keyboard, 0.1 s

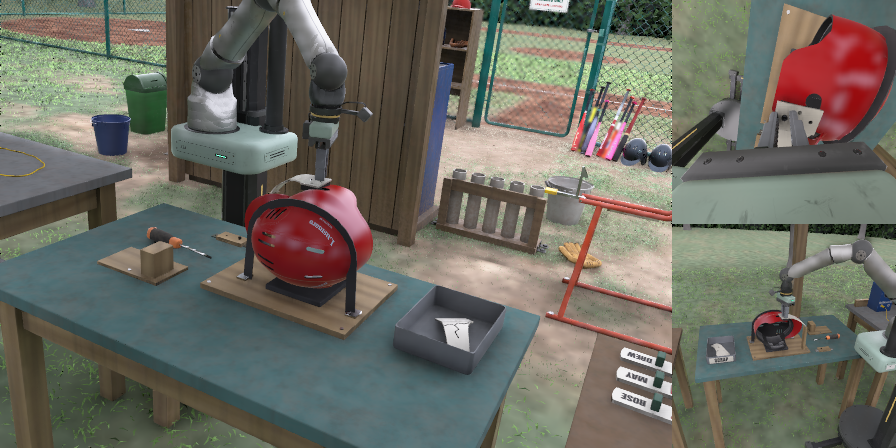R 0 406 1327, 0 100 0, -15 0 -99, 15. Base. Camera 656, 3 37 93, 100 -8 0

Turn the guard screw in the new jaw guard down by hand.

> q12
